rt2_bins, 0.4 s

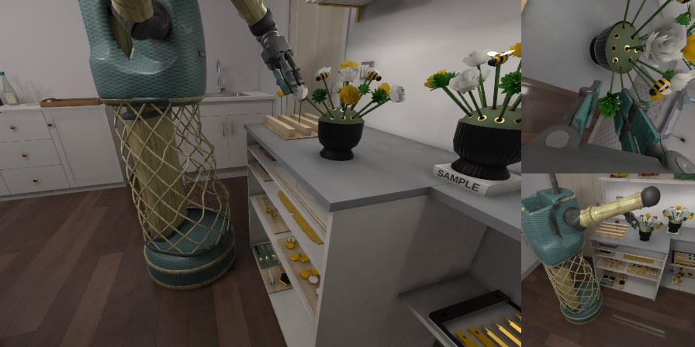R 642 -302 1106, 50 -33 -80, 53 -62 58, 31. Base. Camera 723 -1100 1146, -21 89 -40, 97 22 -1

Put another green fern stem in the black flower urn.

0 143 128 112 128 126 128 186 128 128 128
